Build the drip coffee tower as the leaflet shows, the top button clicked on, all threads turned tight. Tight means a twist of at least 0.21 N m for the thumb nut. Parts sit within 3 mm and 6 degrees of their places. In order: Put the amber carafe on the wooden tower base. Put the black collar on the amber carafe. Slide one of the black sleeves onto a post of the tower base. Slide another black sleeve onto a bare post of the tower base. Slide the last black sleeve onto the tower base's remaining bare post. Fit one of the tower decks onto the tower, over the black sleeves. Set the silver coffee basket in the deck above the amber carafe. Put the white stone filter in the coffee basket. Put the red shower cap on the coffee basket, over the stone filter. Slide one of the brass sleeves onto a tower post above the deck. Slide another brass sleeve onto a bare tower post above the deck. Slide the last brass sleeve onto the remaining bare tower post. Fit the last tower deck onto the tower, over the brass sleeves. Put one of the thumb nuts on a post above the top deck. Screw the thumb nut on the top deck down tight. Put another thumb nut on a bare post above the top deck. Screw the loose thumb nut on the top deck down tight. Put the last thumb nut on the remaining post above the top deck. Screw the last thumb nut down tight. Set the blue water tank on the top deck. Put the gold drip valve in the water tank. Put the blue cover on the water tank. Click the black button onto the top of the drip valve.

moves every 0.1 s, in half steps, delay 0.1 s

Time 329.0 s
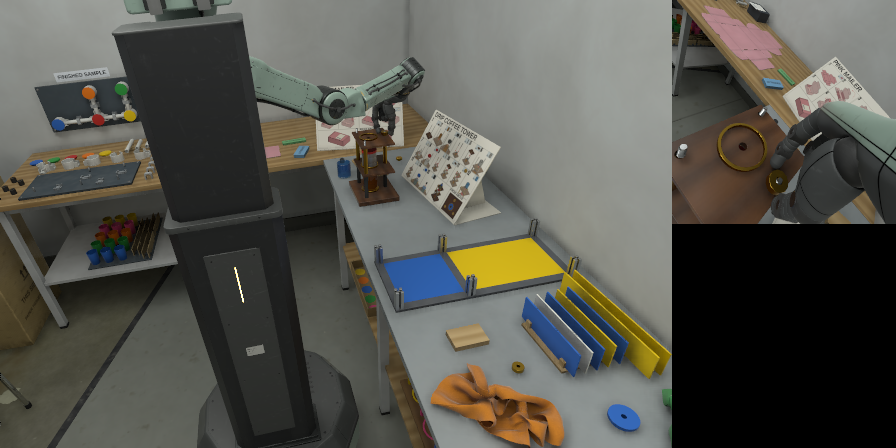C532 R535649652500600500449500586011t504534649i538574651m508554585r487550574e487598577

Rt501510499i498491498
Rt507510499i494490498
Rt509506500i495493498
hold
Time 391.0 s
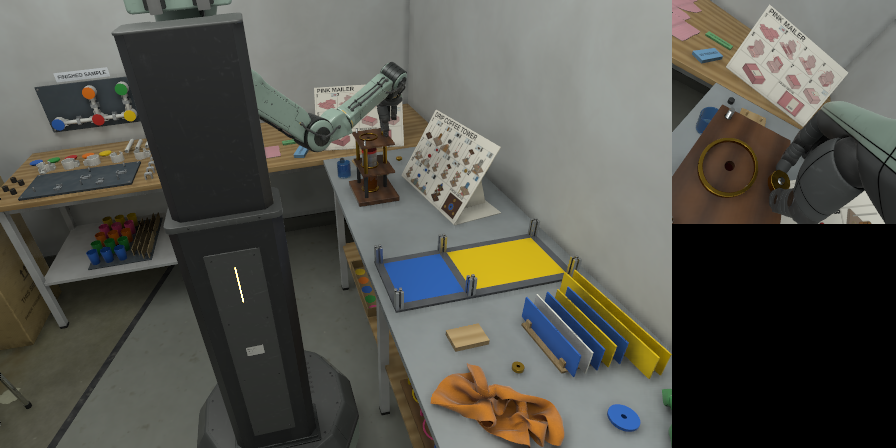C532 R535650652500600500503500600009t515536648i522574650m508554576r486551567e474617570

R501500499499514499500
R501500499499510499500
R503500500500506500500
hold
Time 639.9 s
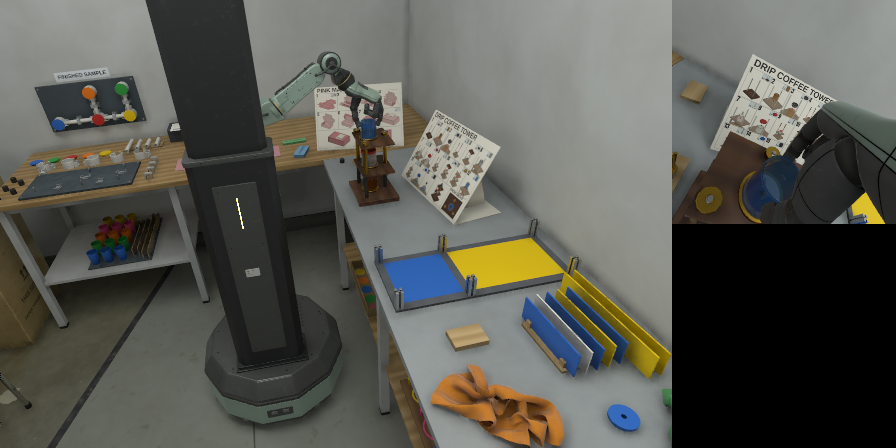C532 R520640648502600504600497501033t519519648i519590650m508554576r486552567e414618614

R496500501
R497500500
R497500497
R499500496
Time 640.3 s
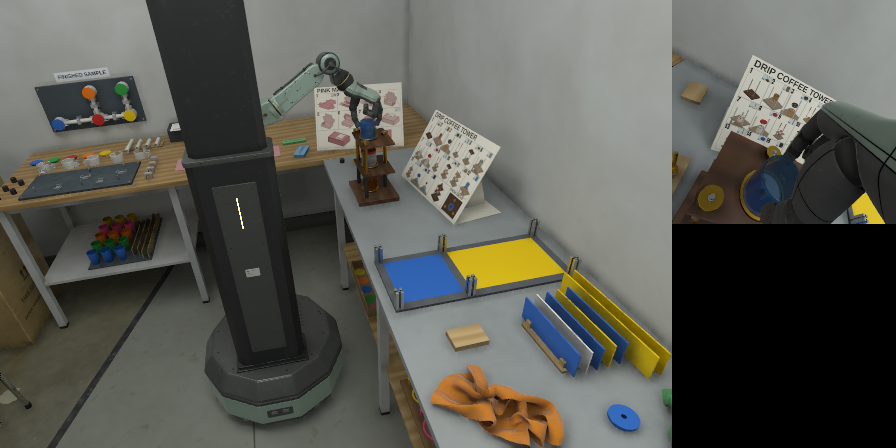C532 R520640648503600504600497501033t519519648i519590650m508554576r486552567e414618613

R500500494
R501500496
R504500499
R506500500
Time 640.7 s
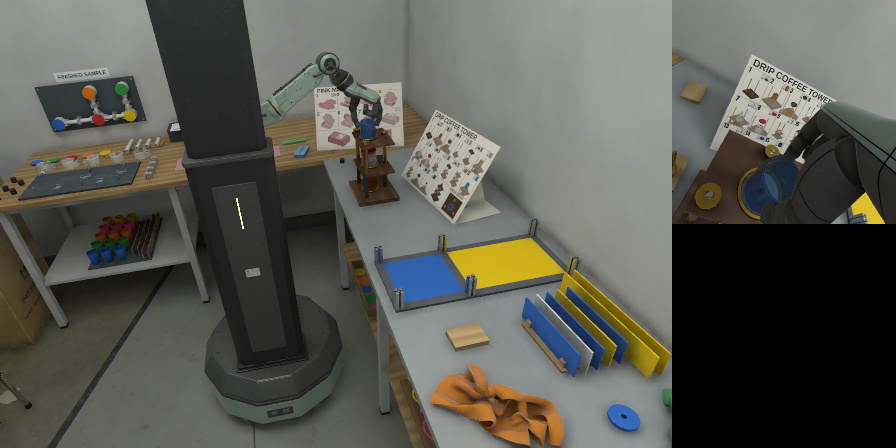C532 R520640648503600504600497501033t519519648i519590650m508554576r486552567e414618613

R504500501
R503500503
R501500504
R499500501
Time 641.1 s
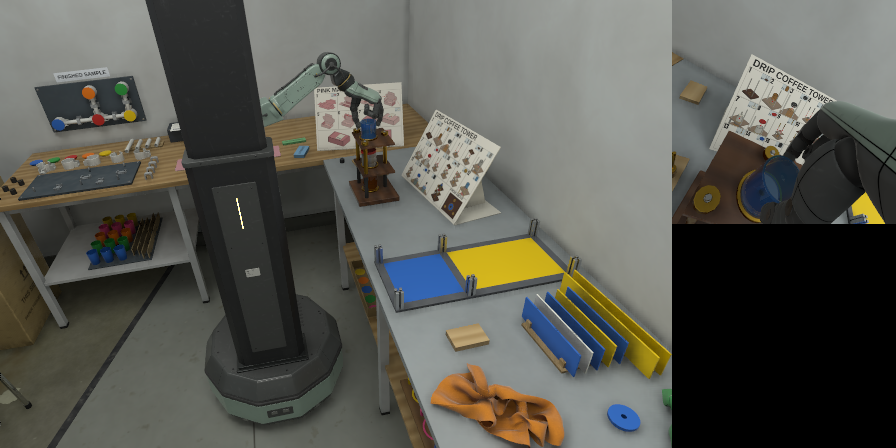C532 R520640648503600504600497501034t519519648i519590650m508554576r486552567e415618614

R497502500
hold
R500502500
hold
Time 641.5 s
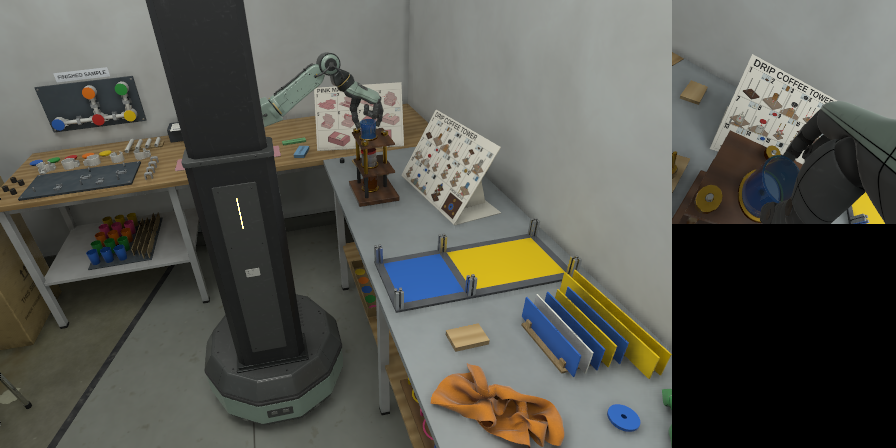C532 R520640648503600504600497501034t519519648i519590650m508554576r486552567e414618613

hold
Rt501510499i501490498
Rt500503500i500497500
Rt500499500i500501500
hold
Rt500499500
Rt500499500i500501500
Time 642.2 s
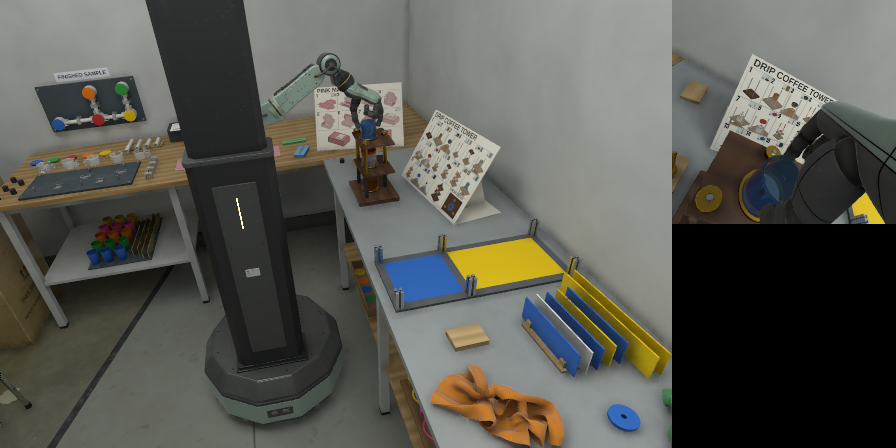C532 R520640648503600504600497501036t519517649i519592650m508554576r486552567e414618614

Rt500497500i500503500
Rt500494500i500508500m500499504r500499503
Rt501495500i501506500m500498508r500499506
Rt501498500m500498509r500499506
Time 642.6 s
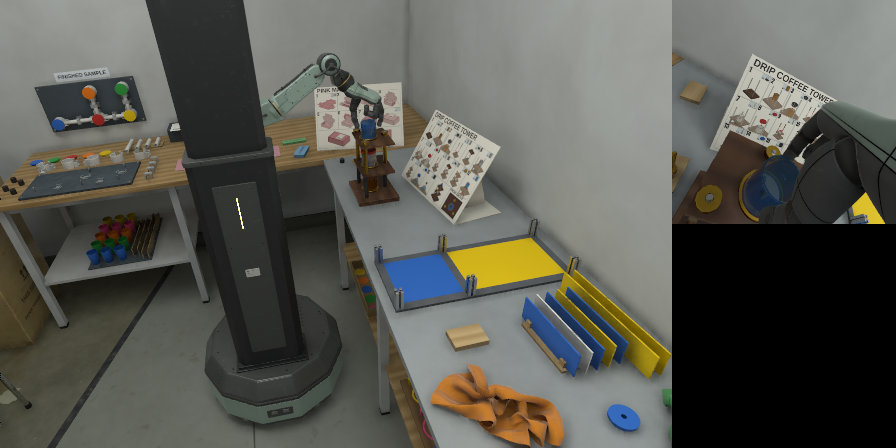C532 R520640648503600504600497501044t519512649i519598650m508552580r487551570e414618613

Rt501501500m500500507r500499507
Rm500501506r500499506
R500496500r500498505
R500482500
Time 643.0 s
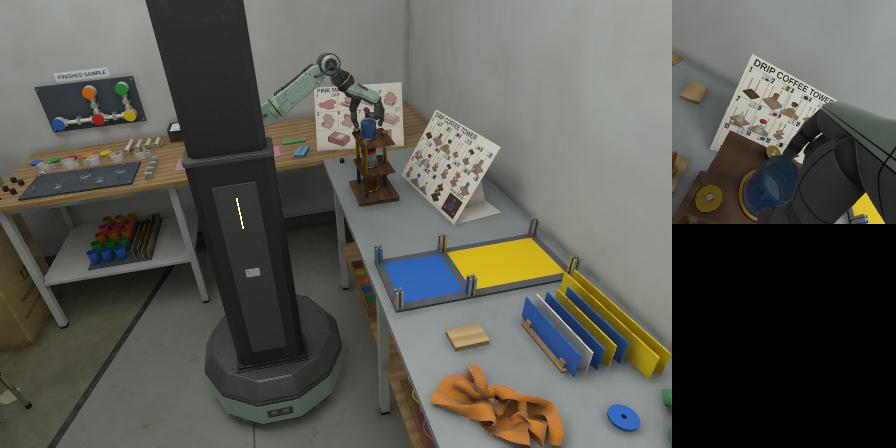C532 R520640648503600504600497501043t520513649i520599650m508552588r487549578e414618614

R499470501t500502500i500499500m499500501
R501466507t500506500i500495500
R504470518499498501500t500509500i500492500m500500501
R509478542499496501500t500511500i500489500
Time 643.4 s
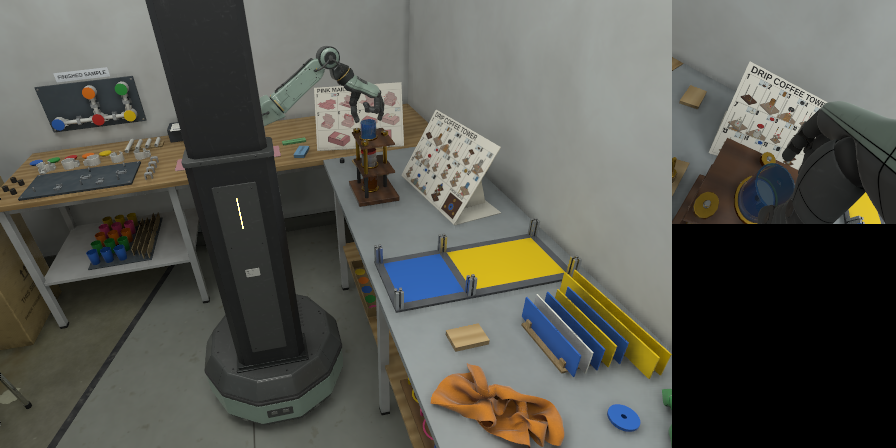C532 R520634650503600504600497502036t520518649i520594650m508552589r487548579e418617615

R513490564499494501500t500511500i500489500
R516514578497492503500t500510500i500489500
R517536585496492501500t500509500i500495500
R516552586497492500500t500502500i500494500
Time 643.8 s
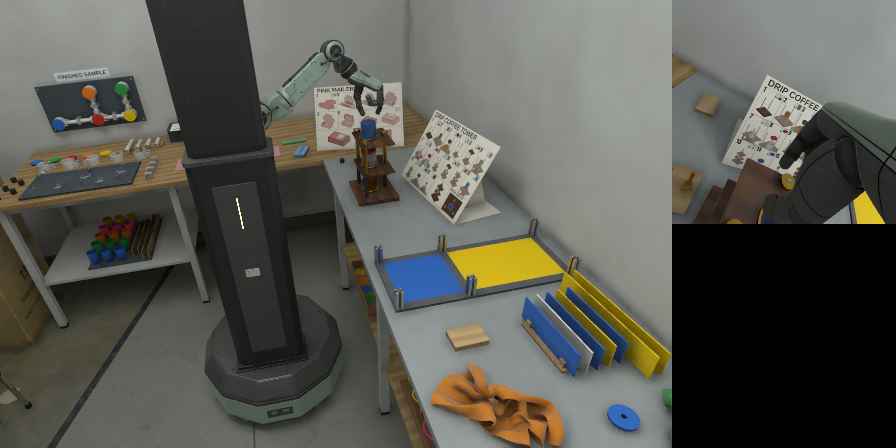C532 R524636666501600502600499507017t520531649i520582650m508552590r487548579e425616621

R516562583500492500500t500503500
R514572574500492500500t500504499i501494499
R513580564500494500500t501520495i503480494m500500497r500500498
R510586552500496500500t500501500i500499500m499500500r500500501
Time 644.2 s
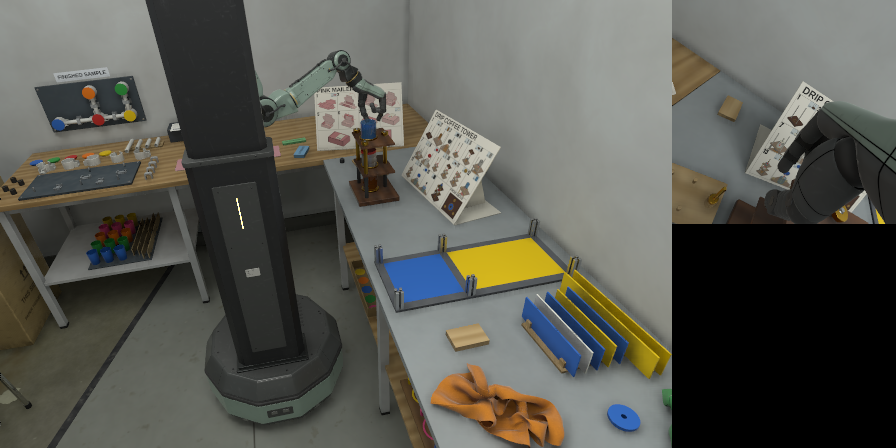C532 R527651682500600500599500512005t520538647i521573649m508552589r487548579e428614627

R509588540500496500500t501506499i501494499m500500499r500500499
R503586523t499491503i498511503m500500502r500500501
R500580508m500500501
R500564500
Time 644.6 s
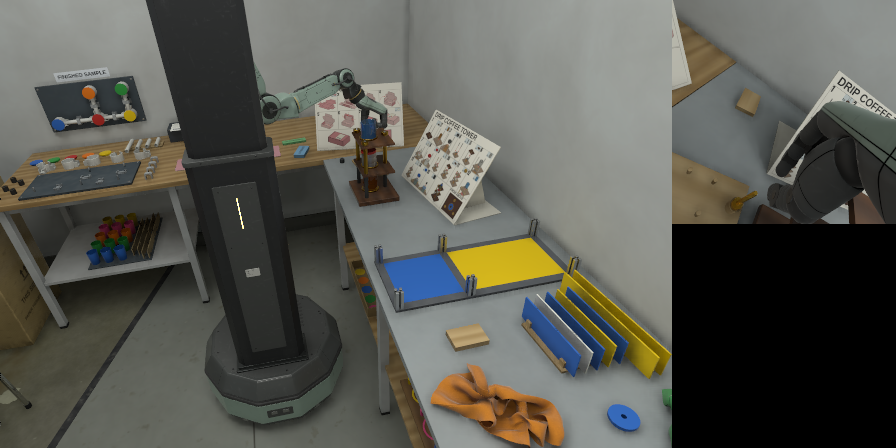C532 R528670688499600499599501514008t519537649i521575650m508552590r487548579e430613629

R500548497
R500534497t500499500
R500522500
R500510500
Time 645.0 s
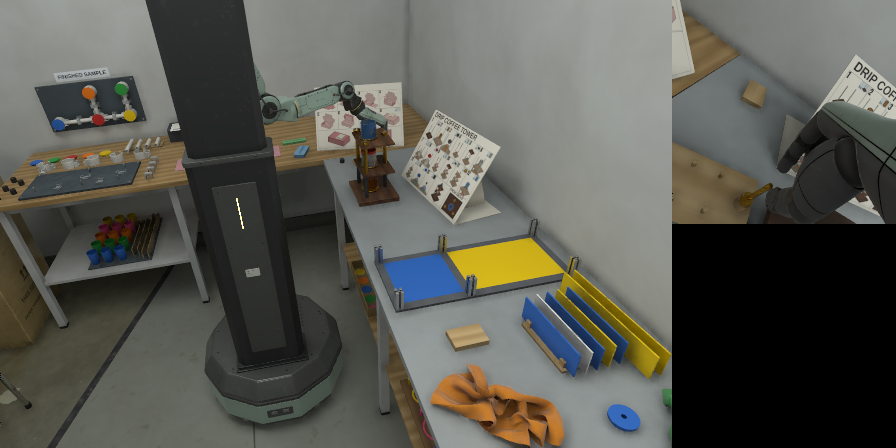C532 R528678688500600500599500514011t519535649i520578650m508553590r487548579e430613629

hold
hold
R499508499
R499518499
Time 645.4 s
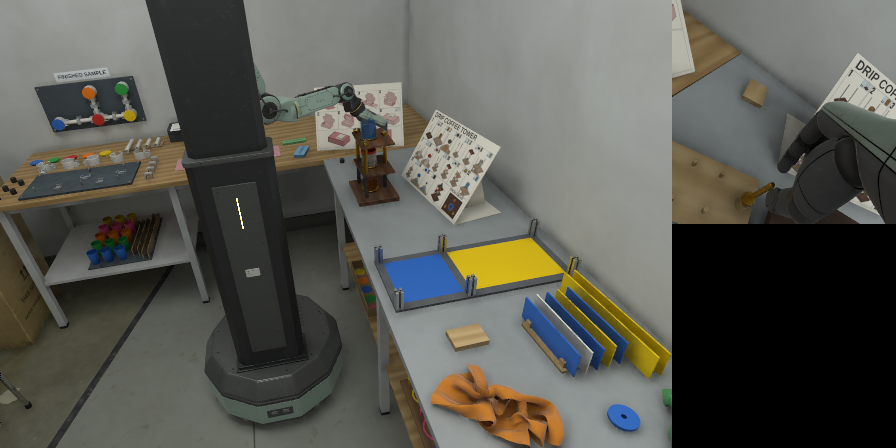C532 R528679688500600500599500514011t519535649i520578650m508553590r487548579e430613629

R499524501
R499524501t500503500i500498500
R499518501t500506500i500495500
R500512500t500506500
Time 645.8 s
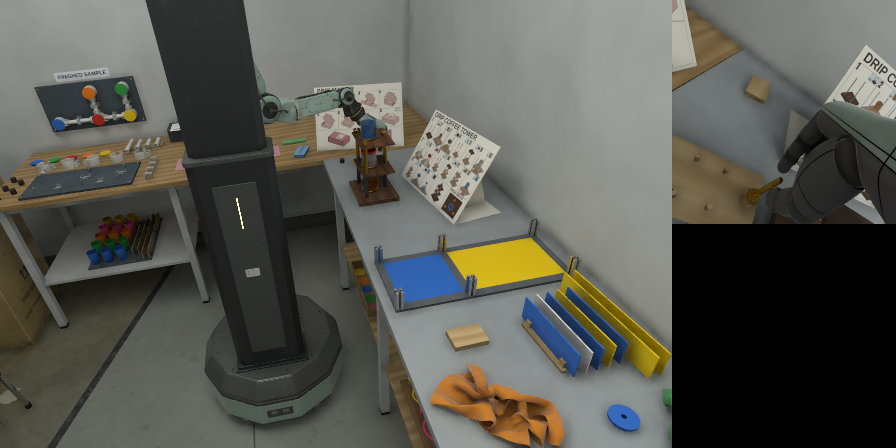C532 R528684688500600500599500514008t519537649i521576650m508552590r487548579e430613629

Rt500506500i500495500
Rt500505500i501495500
Rt500505500i501495500
Rt500505500i501494500
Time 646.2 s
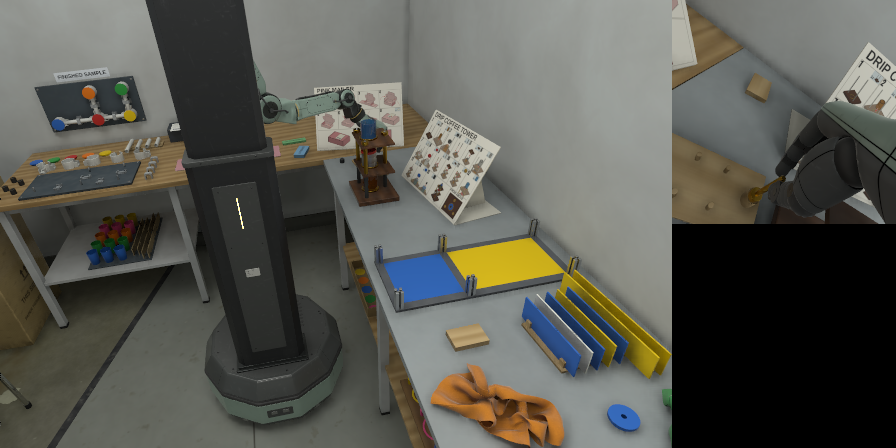C532 R528684688500600500599500514000t519544649i522570650m508552590r487548579e430613629

Rt500506500i500494500
Rt500504498i500496498m500500499
Rt501509496i501492496m500500497r500501498
Rt502513495i502488495m500499496r500500496
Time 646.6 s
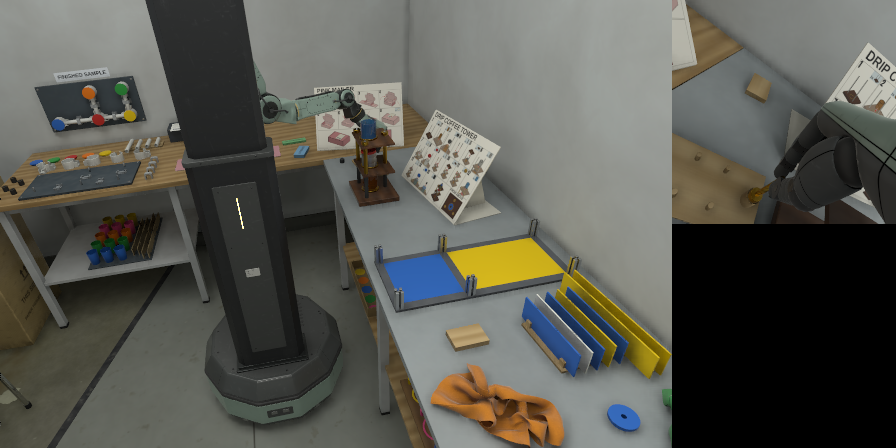C532 R528684688500600500599500514000t519545649i522568650m508553589r487548579e430613629

R500500500m500500496
Ri502488496m500500496r500500497
R500498500m500500496r500500497
R500482500m500500496r500500497
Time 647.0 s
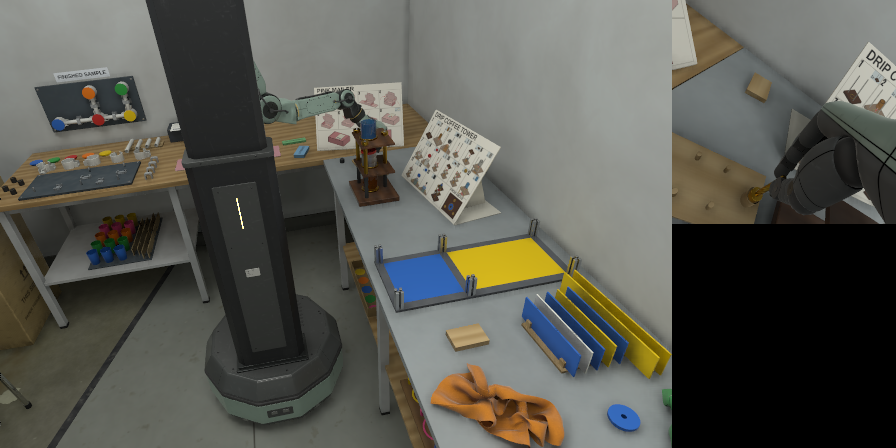C532 R528684688500600500599500514000t519546648i522568650m508552584r487549574e430613629

R500462500m500500496r500501497
R500440500m500500496r500501497
R499420499
R499404496m500500497r500501497
